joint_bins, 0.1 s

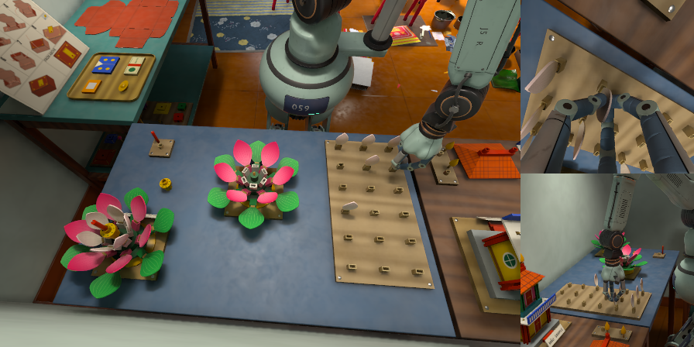R joints -41 33 124 -16 18 56, 280 267 53, 0 0 -100, 100 0 0, 1, tips 0 -9 147, 6 5 145, -7 5 145. Torso joints 280. Base. Camera 687 -99 652, -50 -5 -86, -7 100 -1

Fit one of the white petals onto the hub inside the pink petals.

127 128 128 128 128 129 1 128 128 128 127 128 128 129 128 128 128 128 128 128
